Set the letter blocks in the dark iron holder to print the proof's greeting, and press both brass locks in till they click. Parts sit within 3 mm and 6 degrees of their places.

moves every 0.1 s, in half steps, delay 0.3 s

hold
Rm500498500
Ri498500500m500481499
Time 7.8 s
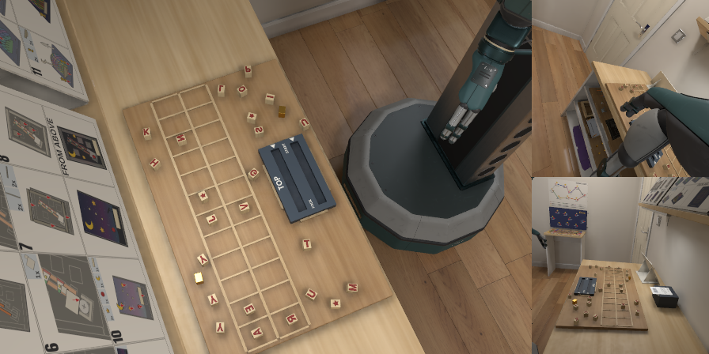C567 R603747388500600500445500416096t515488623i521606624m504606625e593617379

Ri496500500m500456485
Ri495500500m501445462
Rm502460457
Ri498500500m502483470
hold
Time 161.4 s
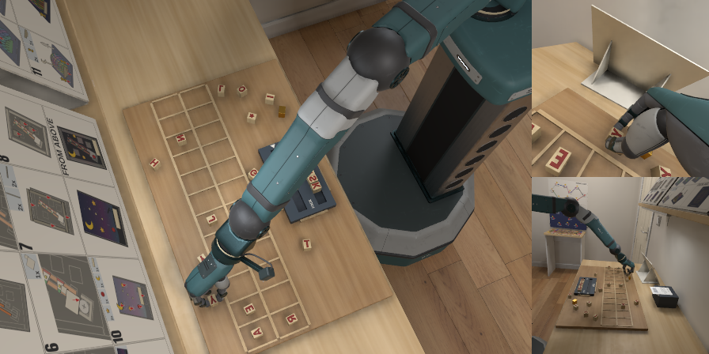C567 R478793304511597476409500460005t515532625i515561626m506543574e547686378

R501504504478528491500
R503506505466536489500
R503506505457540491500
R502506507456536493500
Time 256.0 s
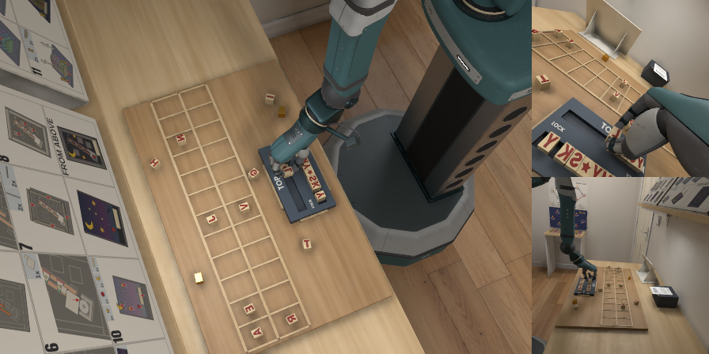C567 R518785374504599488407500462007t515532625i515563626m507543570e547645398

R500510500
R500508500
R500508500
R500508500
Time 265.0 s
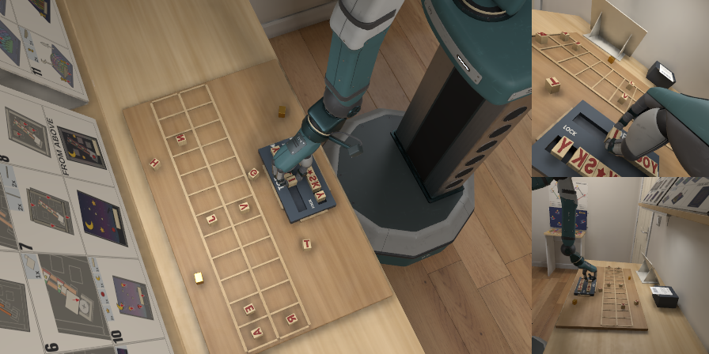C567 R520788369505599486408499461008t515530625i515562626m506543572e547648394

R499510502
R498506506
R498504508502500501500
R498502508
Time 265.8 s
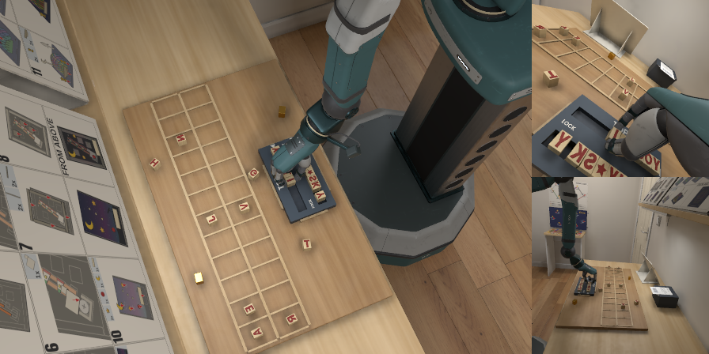C567 R519791371505599487408499461008t515530625i515562626m506543572e545651394

Rt500495500i500505500
Rt500494500i500508500m500500501
Rt500497500i500505500
Rm500500502
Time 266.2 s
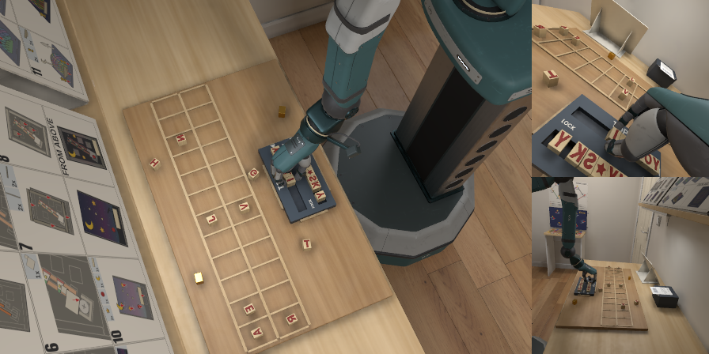C567 R519790371505599487408499461011t515528625i515564626m506544572e545651394

hold
Ri500499500
hold
Rt500501500
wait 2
R496482501504494501500
R487464502511488505500t500498500i500502500
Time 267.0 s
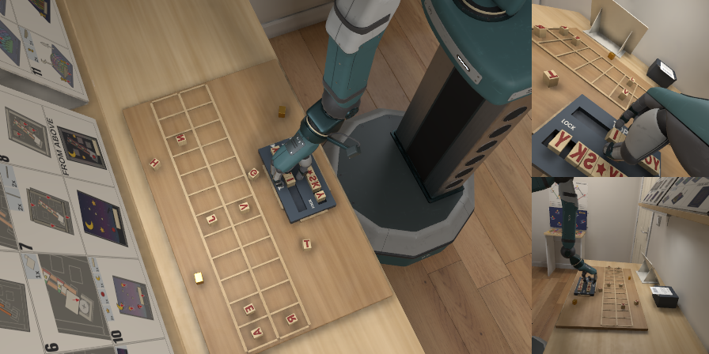C567 R519790371505599487408499461017t515524625i516569626m506544574e545651394

R464468508520476510500
R441484515529464515500
R428496517533460521500
R430502518531460522500
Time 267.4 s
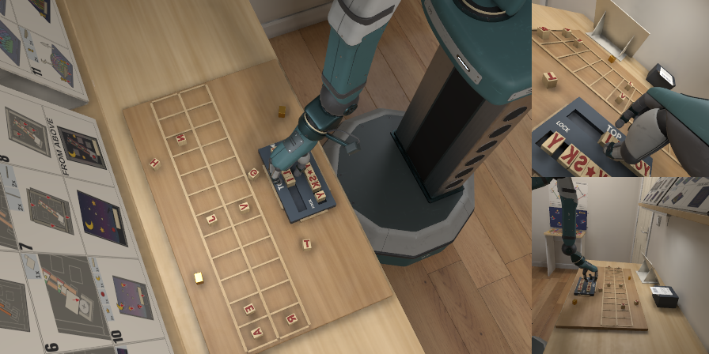C567 R517786371503600493411499455018t515524625i516570626m506544574e546647396

R447510515523468520500
R465514510516478515500
R481508507
hold
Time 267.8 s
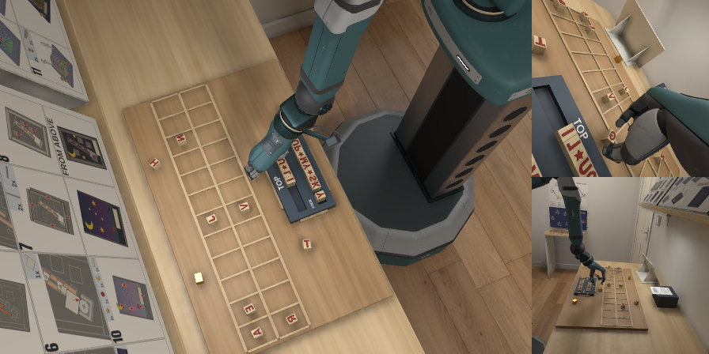C567 R502785376487598514427500432020t515523625i516571626m506544574e544647400

R499500502500500500500
hold
R501502498
R502504494500498500500
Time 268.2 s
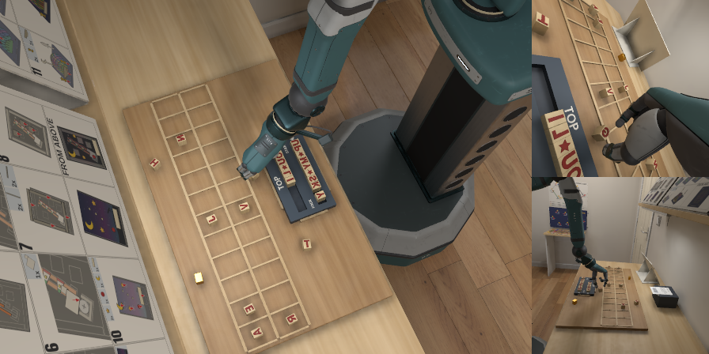C567 R499787377481597518432500427020t515523625i516571626m506544574e543649400

R504508489
R503514490
R501520496
R500520500
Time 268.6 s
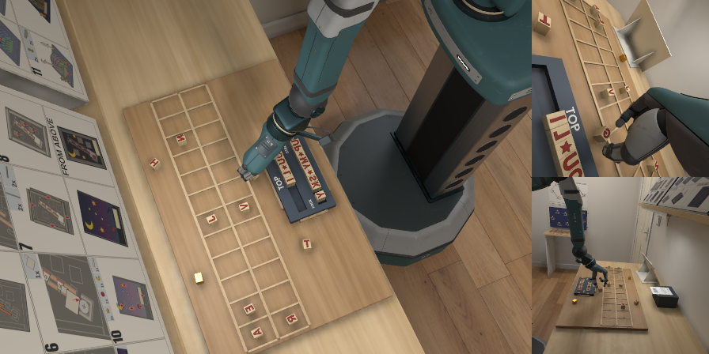C567 R499788376481597518433500426020t515523625i516571626m506544574e542650400

R500516500t500506500i499493500
hold
Rt500506499i500492499
Rt500505499i501492499
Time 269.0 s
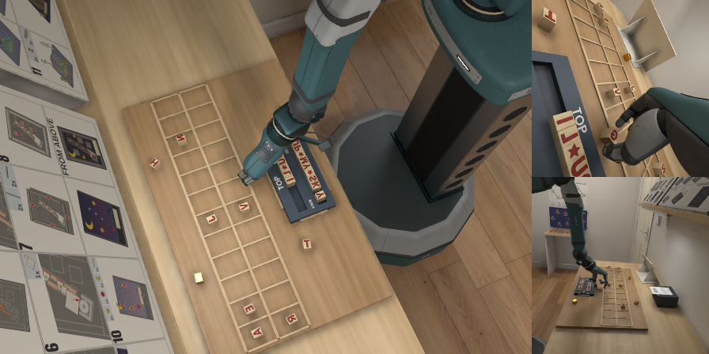C567 R499791375481597518433500426019t515523625i516571626m506544574e541653399

Rt500504500i501493500
Rt500499500i500498499
R500496500t500501500i500498499m500500498
R501476504m500500497
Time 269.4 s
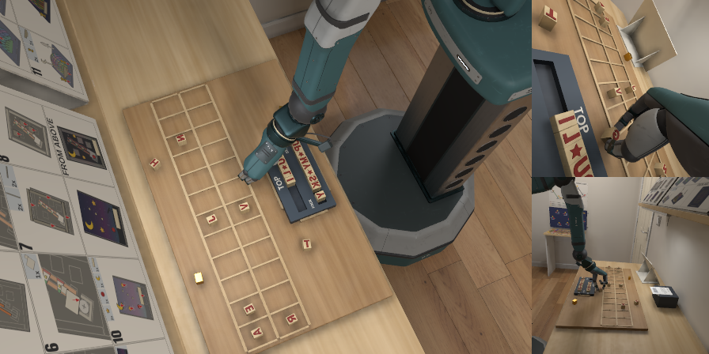C567 R499792375481597517433500426009t515529624i515562626m506544574e541654398

R497454516500502500500t501505499i501497499
R491452550500510500500m500500498
R487468582500518500500
R486498594500522500500
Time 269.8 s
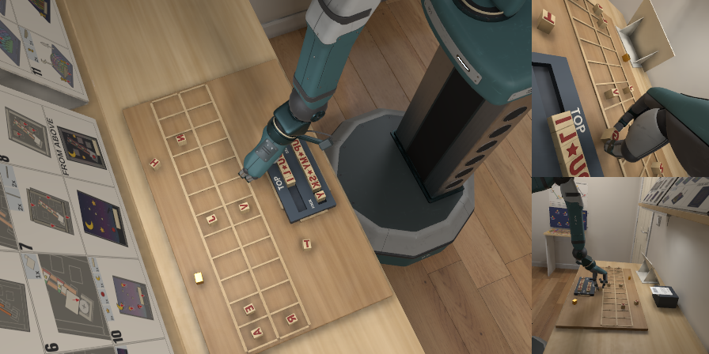C567 R499789376481597518433500426009t515528625i515561625m506544572e542652399

R485524590500520500500
R490542560500514500500
R496546528
R497532510
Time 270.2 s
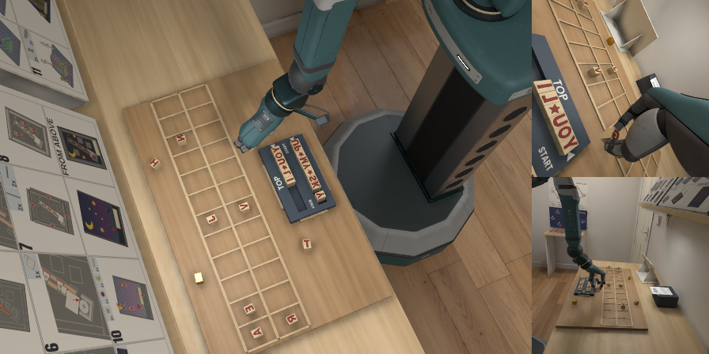C567 R497785392483597519424500435009t515529624i516561625m506544571e541646408

R499514504500502500500
R499502504495510496500
R499502504488520492500
R497502501483528488500
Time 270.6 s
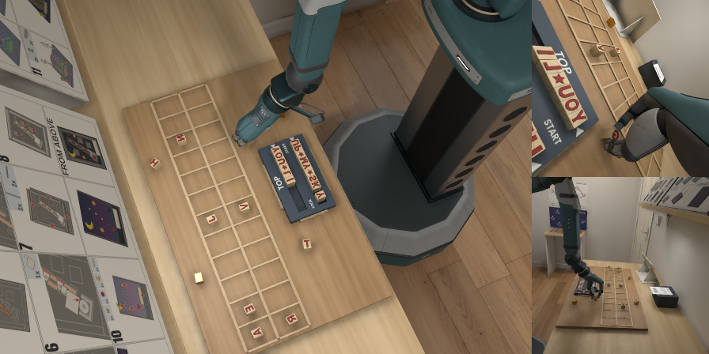C567 R496792397484597520421500439008t515529624i516561625m506544571e536653411

R497500501479534487500
R497500501476536488500
R499500504478536491500
R499500504477536493500
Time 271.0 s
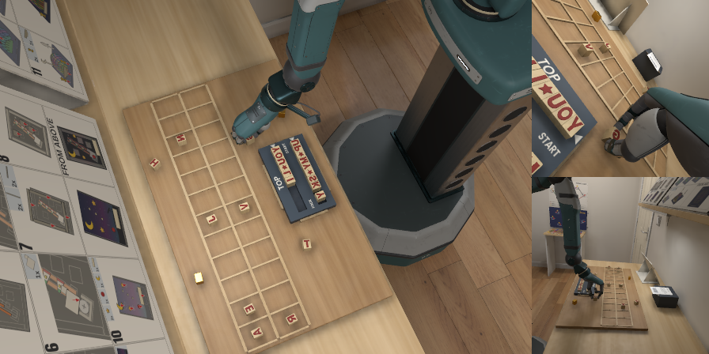C567 R496793398493599512412500453008t515529624i516561625m506544571e536653412

R499502502476536495500
R499502502476534497500
R501502503475534499500
R501502504473536498500
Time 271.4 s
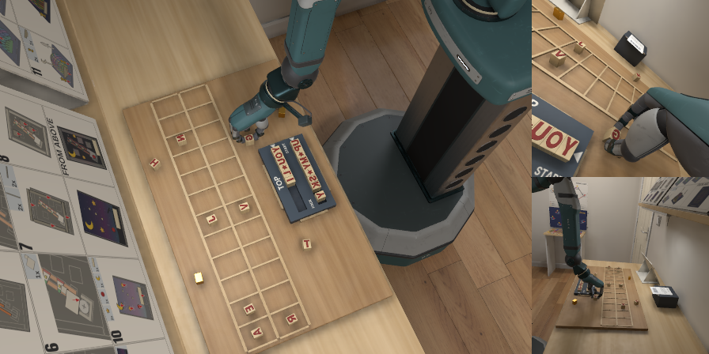C567 R496792397501600495402500478008t515529624i516561625m506544571e535653414

R501504504473534500500
R501502503476530503500
R501498503480522502500
R504478499
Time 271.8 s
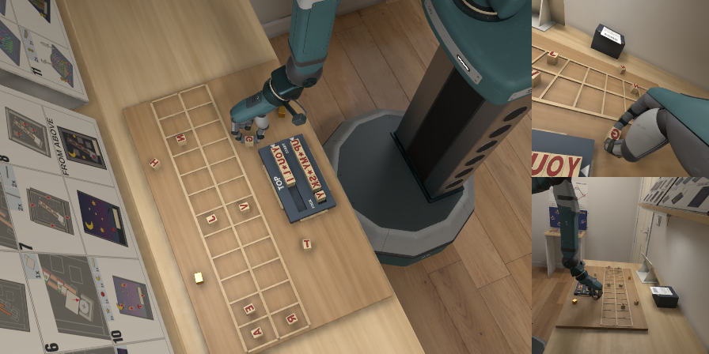C567 R496793397499597475400500504008t515529624i516561625m506544571e534655415

R509456490500496500500
R528452463508480500500
R547460435513468500500
R559474418515460498500
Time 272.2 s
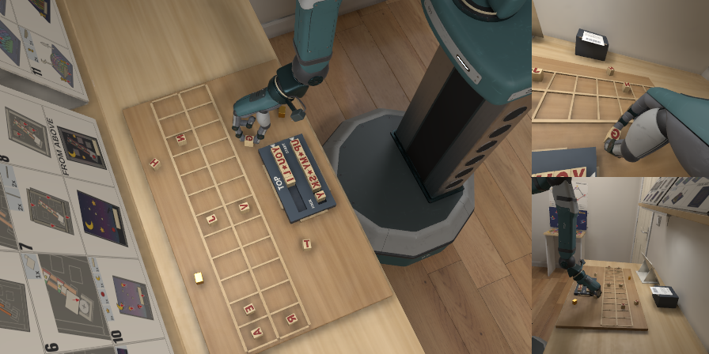C567 R496790397494594465401500516008t515529624i516561625m506544571e534655415

R565484413515458500500
R570496411512458502500
R566506414512458502500
R555514429510466501500
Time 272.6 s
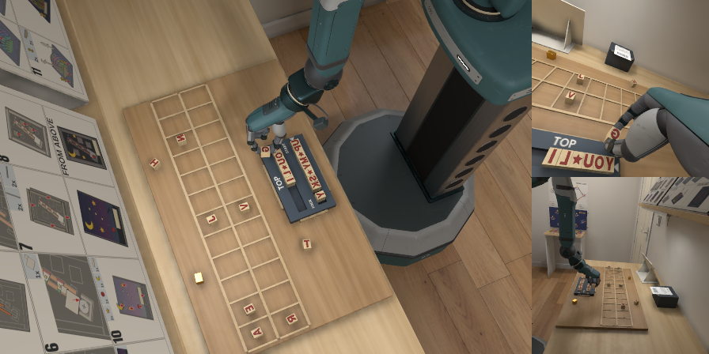C567 R507782384502597474400500492008t515529624i516561625m506544571e541646408

R539516447506476502500
R522510469504486501500
hold
R503500497
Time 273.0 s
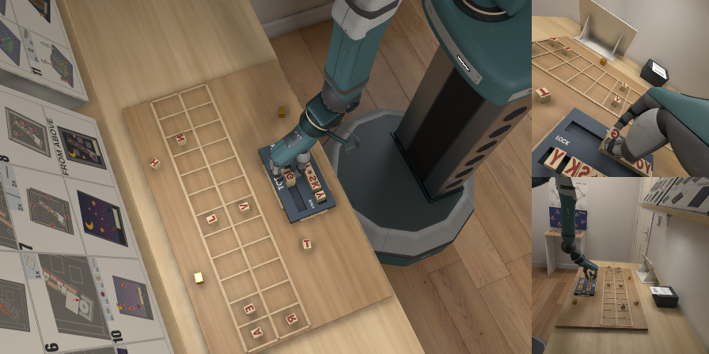C567 R519784369506598483406500466008t515529624i516561625m506544571e548645396

hold
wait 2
R500506500496504499500
R500514500496506499500
R498516499496504499500
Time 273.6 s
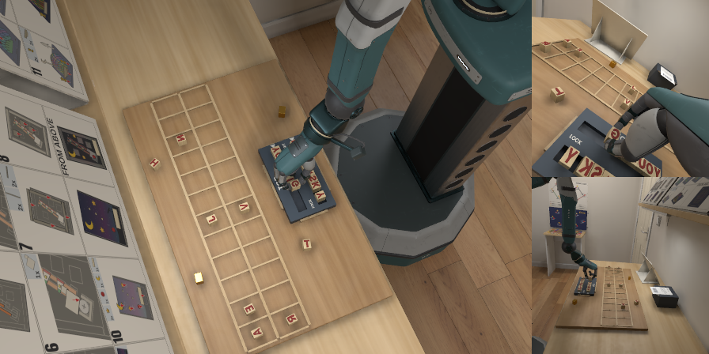C567 R521785366507599484408500462008t515529624i516561625m506544571e549646393

R498514499
R499510502
R499508502
R500506500
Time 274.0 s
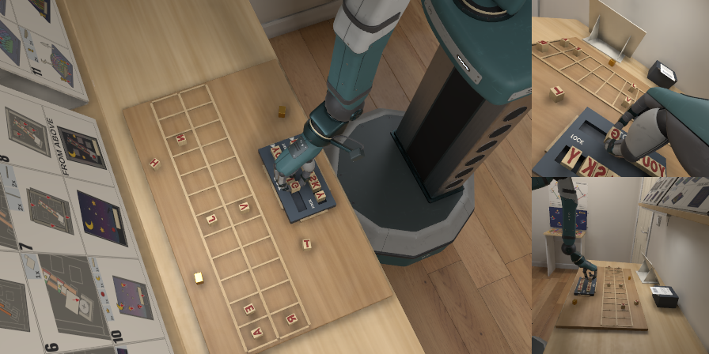C567 R521787366507598482407500464008t515529624i516561625m506544571e548648393

R500506500
R500508500
R499510502
R498508506503500499500
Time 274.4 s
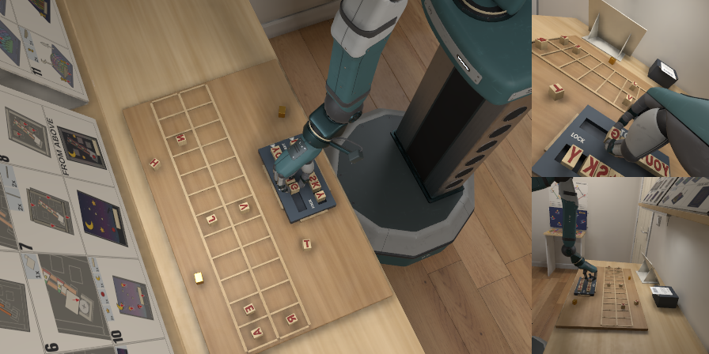C567 R521789366507598482406500465008t515529624i516561625m506544571e547650392

R498504508
R498500506
R499502504t500503500i500498500
Rt500501500i500499500
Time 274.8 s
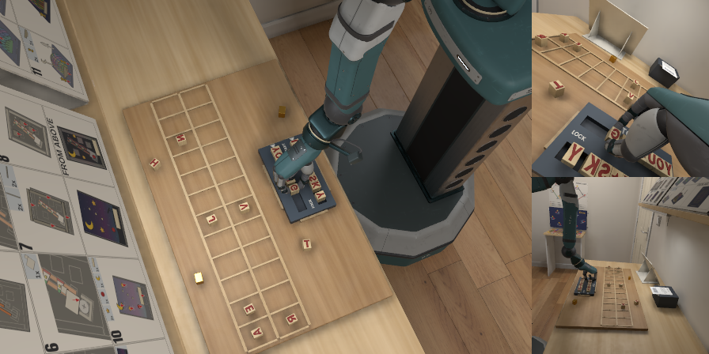C567 R521791366507598482406500465008t516529624i516561625m506544571e546652392

Rt500499500i500501500
Rt500496500i500503500
Rt500494500i500505500
hold
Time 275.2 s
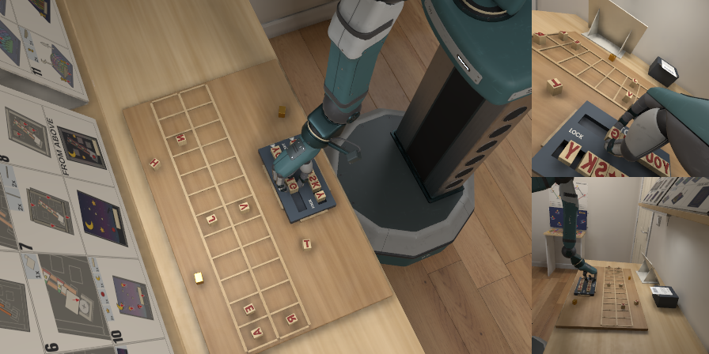C567 R520791367507598483406501465008t516529625i516561626m506544571e546652392

Ri500504500
Rt500497500i500503500
Ri500503500
Rt499497500
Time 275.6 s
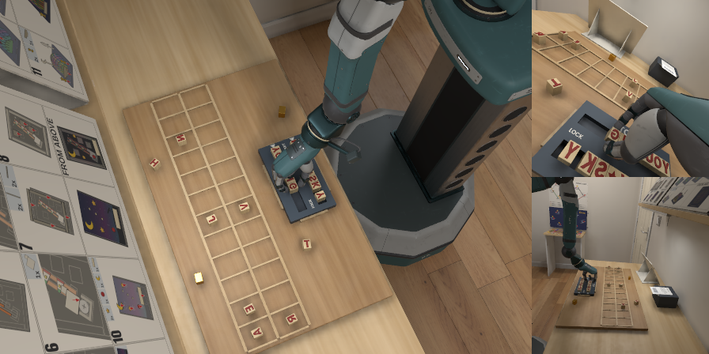C567 R520791367507598483406501465014t516525624i516565625m506544571e546652392

Ri499502500
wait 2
R491480501504496501500t499499500i499502500m500500504
R476462503507494504500t499501500i499500500m500500502
R443468509513490506500m500500502
R412482515519486508500t500501500i500501500m500500501
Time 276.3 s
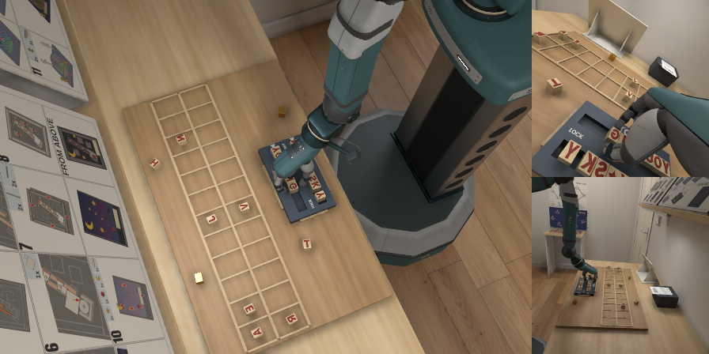C567 R520791367507598483406501465018t516523624i516568625m506544571e546652392

R397488516522482511500t500499500i500502500
R394486517522480511500i500502500
R394484519521480513500
R393488521521478515500
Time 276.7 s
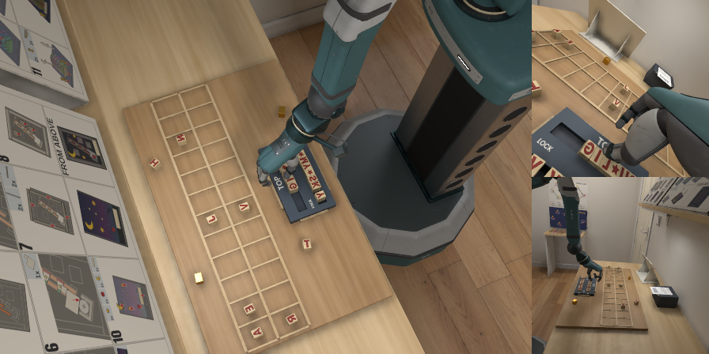C567 R509785369504600492409500458018t515524624i515569625m506544573e546647397

R393496521521478515500
R394502519520478517500
R395508520519478519500
R397514521521476519500
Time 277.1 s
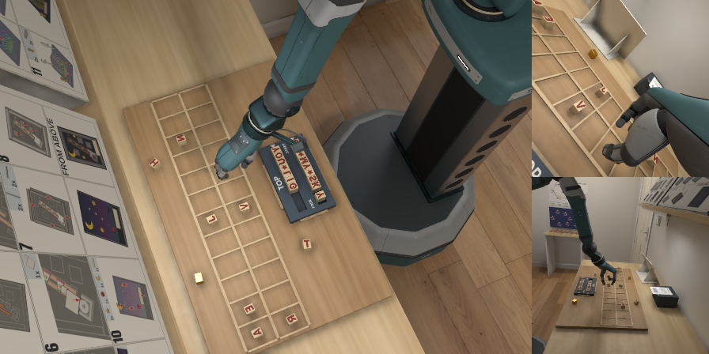C567 R486782373494599509417500444020t515523624i515570625m506544574e541649403

R397516521521478521500
R402516518518478522500
R422516516515484519500
R446514511510488514500
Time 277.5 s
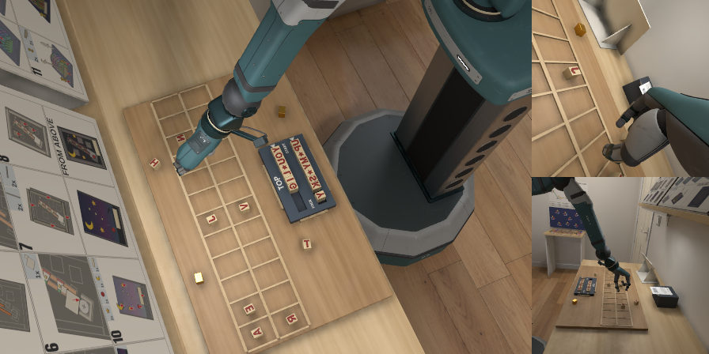C567 R463784378480595522427500431020t515522624i515571625m506544574e535658406

R474508504506494508500
R493504502501498504500
hold
hold
